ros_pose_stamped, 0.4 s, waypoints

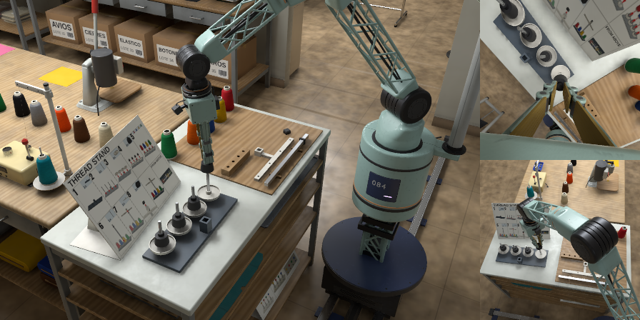R 651 -500 206, -6 6 -100, -69 -73 0, 19. Camera 1784 256 1155, -71 -40 -58, -48 88 0
pose: {position: {x: 0.6509, y: -0.4997, z: 0.2057}, orientation: {x: -0.928, y: 0.370, z: 0.039, w: 0.016}}
gripper: {position: 0.0185}

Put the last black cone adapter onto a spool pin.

pose: {position: {x: 0.6501, y: -0.5000, z: 0.1670}, orientation: {x: -0.928, y: 0.370, z: 0.039, w: 0.016}}
gripper: {position: 0.0002}
